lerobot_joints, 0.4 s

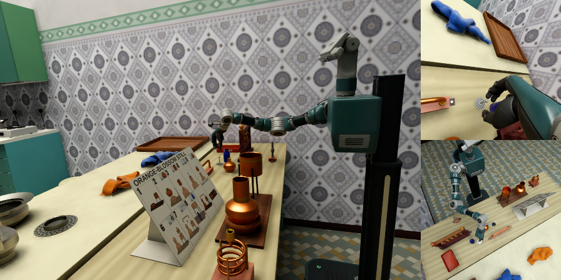R joints 67 26 -51 72 25 -96 62, 705 -209 133, -5 -3 -100, 79 -61 -2, 25, tips 15 27 124, 23 68 126, 6 67 125, -10 40 66, -22 39 60. Torso joints 611. Base. Camera 220 1138 502, 36 -91 -22, -93 -35 -7
{"j1.pos": 67.0, "j2.pos": 26.4, "j3.pos": -50.7, "j4.pos": 71.7, "j5.pos": 25.1, "j6.pos": -96.0, "j7.pos": 61.9, "grip.pos": 26, "thumb_x.pos": 15.5, "thumb_y.pos": 27.3, "thumb_z.pos": 124.1, "index_x.pos": 23.4, "index_y.pos": 67.6, "index_z.pos": 125.6, "middle_x.pos": 6.5, "middle_y.pos": 67.1, "middle_z.pos": 125.0, "ring_x.pos": -9.7, "ring_y.pos": 40.0, "ring_z.pos": 66.0, "little_x.pos": -21.5, "little_y.pos": 39.2, "little_z.pos": 59.8, "t1.pos": 610.8, "forward.pos": 0.0, "left.pos": 0.0, "turn_left.pos": 0.0}

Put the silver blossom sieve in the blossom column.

{"j1.pos": 69.1, "j2.pos": 24.1, "j3.pos": -54.4, "j4.pos": 57.5, "j5.pos": 21.1, "j6.pos": -92.0, "j7.pos": 56.3, "grip.pos": 29, "thumb_x.pos": 15.5, "thumb_y.pos": 25.4, "thumb_z.pos": 124.6, "index_x.pos": 23.2, "index_y.pos": 68.8, "index_z.pos": 125.9, "middle_x.pos": 6.4, "middle_y.pos": 68.3, "middle_z.pos": 125.5, "ring_x.pos": -9.7, "ring_y.pos": 40.1, "ring_z.pos": 66.4, "little_x.pos": -21.4, "little_y.pos": 39.3, "little_z.pos": 60.2, "t1.pos": 610.9, "forward.pos": -0.1, "left.pos": 0.0, "turn_left.pos": 0.0}
